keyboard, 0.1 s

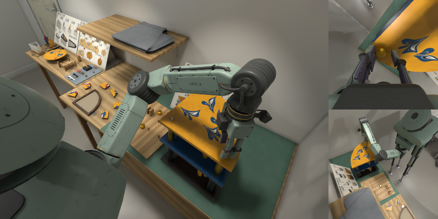R 186 464 301, 1 100 -1, -6 1 100, 42. Base. Camera 1604, 0 71 70, 100 0 0

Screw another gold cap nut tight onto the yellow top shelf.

> a14 r9 w18 k1 q9 l2
